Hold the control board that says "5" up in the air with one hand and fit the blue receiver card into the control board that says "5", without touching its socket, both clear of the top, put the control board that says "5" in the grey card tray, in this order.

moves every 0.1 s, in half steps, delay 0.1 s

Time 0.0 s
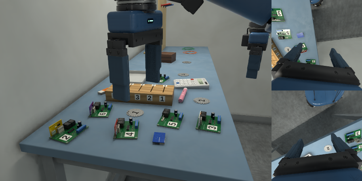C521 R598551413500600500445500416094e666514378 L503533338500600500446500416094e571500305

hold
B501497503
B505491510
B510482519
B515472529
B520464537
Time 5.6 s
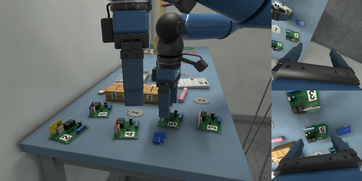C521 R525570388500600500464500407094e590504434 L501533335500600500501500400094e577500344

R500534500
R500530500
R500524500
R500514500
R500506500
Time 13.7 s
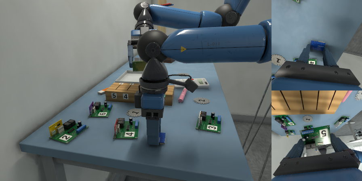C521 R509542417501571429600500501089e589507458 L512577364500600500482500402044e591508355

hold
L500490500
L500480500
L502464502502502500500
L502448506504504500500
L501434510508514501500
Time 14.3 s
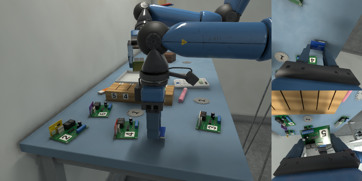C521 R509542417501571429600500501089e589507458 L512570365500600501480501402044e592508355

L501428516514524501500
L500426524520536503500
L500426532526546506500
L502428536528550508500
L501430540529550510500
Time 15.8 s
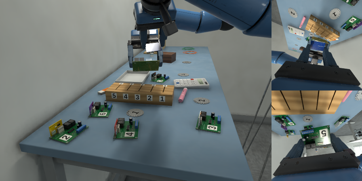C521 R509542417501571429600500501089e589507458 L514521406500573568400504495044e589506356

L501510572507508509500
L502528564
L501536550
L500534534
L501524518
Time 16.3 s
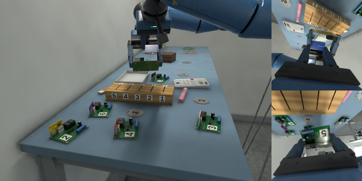C521 R509542417501571429600500501089e589507458 L515527422500571571400500499044e589506360

L502512506
L500504502
L500500500
hold
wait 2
L500502496502500502500
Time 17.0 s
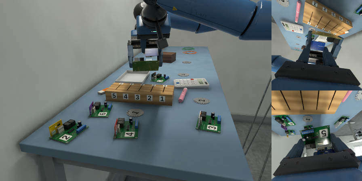C521 R509542417501571429600500501089e589507458 L514529423499571571400500499044e590507361

L500506494
L500506496
L500504496
R500498500500498500500 L500506494
L500508494
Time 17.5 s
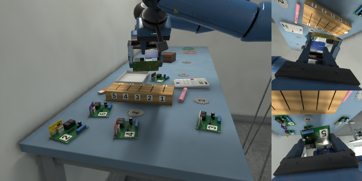C521 R509542417501571429600500501089e589507458 L514531422499570571400499499044e590507360

L501508492
L501512488
L501514486
R502494504 L501514486
L501514484
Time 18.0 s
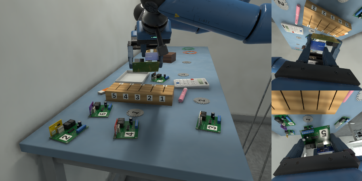C521 R509542416500571429600501501089e589507458 L515533420500569573400500500044e591507359

L499516484
hold
hold
L500504496
L500498502
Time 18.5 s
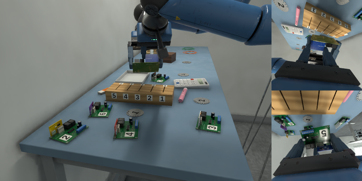C521 R510542416500571430600500501089e589507458 L515533419499569572400500500044e592508359

L500494506
L499492508
L500494506
hold
L500496502
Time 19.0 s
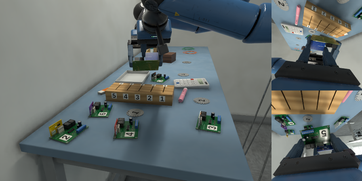C521 R509541417501570429600500502089e589507459 L514532421499570571400500499044e591507359

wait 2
L500500500502500502514
L500502498502500502518
hold
L500500498
hold
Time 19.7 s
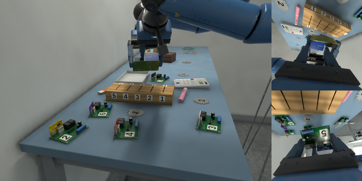C521 R510542417501571429600500501089e589507458 L514532420499570572400499499058e591507359

hold
hold
L501492492500498500500
L499484482
L497472462500494500500
R500500500500502500500 L494460443500490500500
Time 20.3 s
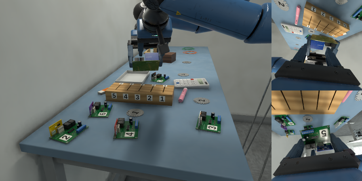C521 R509541417501571429600500501089e589507458 L514531418498570572400499498062e592508359

R499500508502506496500 L487460427500490500500
R497500518507510490500 L479468418500488500532
R494500534513518483500 L477480424500490500500
R491502549518530475500 L478492438500492500500
R488502563522538469500 L484500463
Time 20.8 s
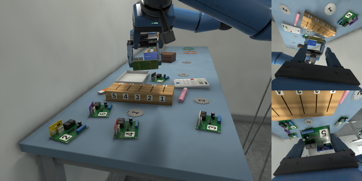C521 R508542422500575434599490489089e587507460 L509522397490570571401499487062e590507352

R485504571524542468500 L491502483498496500500
R485504573524548468500 L496500494
R487504573524550470500 L500498500500500500500
R487506573526550472500
R485508573526550476500
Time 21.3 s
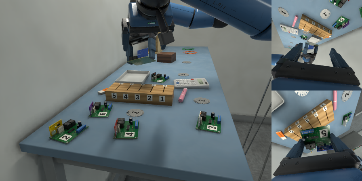C521 R505543442500588452577470444089e583504463 L507522394489570571401499485094e590507351

R485508573526552478500
R485510573525552480500
R485512571525554484500
R487514573527556486500
R487516571527556488500
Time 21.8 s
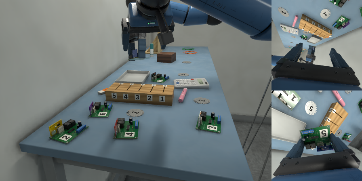C521 R501546463500597475532476408089e579502466 L507522394489570571401499485094e590507351

R485520569525556492500
R486526567522552493500
R488530565522548495500
R490540557518536499500
R493548546512524501500
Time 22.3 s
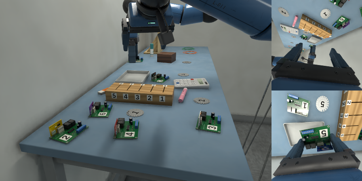C521 R497554481500600497483497402089e575499468 L507522394489570571401499485094e590507351

R494546530506512500500
R497540516502504502500
R500526506
R500512500
R500502498
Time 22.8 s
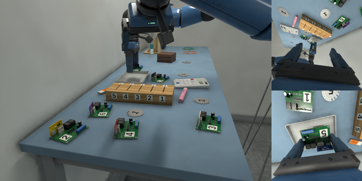C521 R496564488500600500475500403089e574498470 L507522394489570571401499485094e590507351

hold
hold
hold
R502504500
R502510498
R502518496
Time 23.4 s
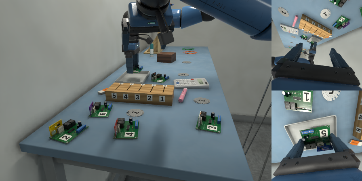C521 R496566487500600500475500403089e574499470 L507522394489570571401499485094e590507351

R502526496
R502534498
R502538498500498500500
R502532500
R500526500
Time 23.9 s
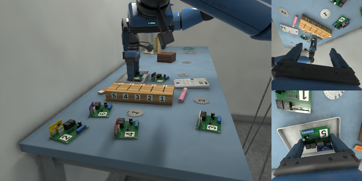C521 R497575487500600500476500403089e573498470 L507522394489570571401499485094e590507351

R500516500
R500506500
hold
hold
R500500500500500500510
hold
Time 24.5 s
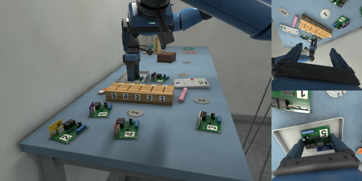C521 R497577487500600500476500403089e572497470 L507522394489570571401499485094e590507351

hold
hold
R500496500
R502488500
R502474500
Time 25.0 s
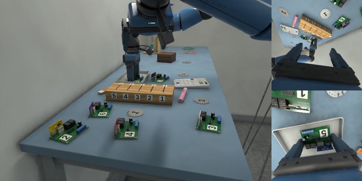C521 R496576487500600500476500403094e572497470 L507522394489570571401499485094e590507351

R502458500
R502446500
R506436500
R512434499
R524436500
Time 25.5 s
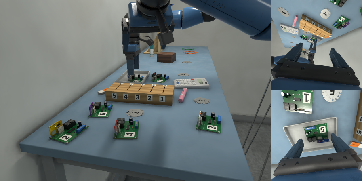C521 R497562487499600500476500403094e576500469 L507522394489570571401499485094e590507351

R534450500
R538466501
R534482502
R522492501
hold
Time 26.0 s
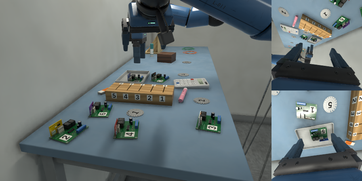C521 R505553487499600500476500403094e583504468 L508522394489570571401499485094e590507351

R502500500
hold
hold
hold
hold
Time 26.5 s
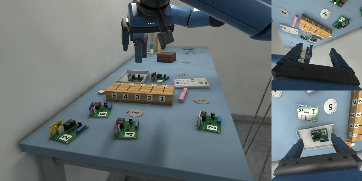C521 R506552487500600500476500403094e584504468 L507522394489570571401499485094e590507351

hold
hold
hold
hold
hold
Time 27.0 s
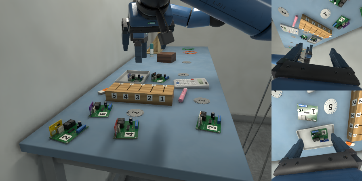C521 R506552487500600500476500403094e584504468 L507522394489570571401499485094e590507351

hold
hold
hold
hold
hold
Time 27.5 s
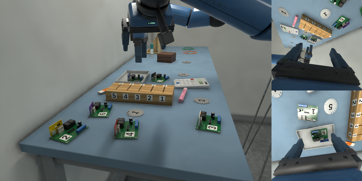C521 R506552487500600500476500403094e584504468 L507522394489570571401499485094e590507351

done
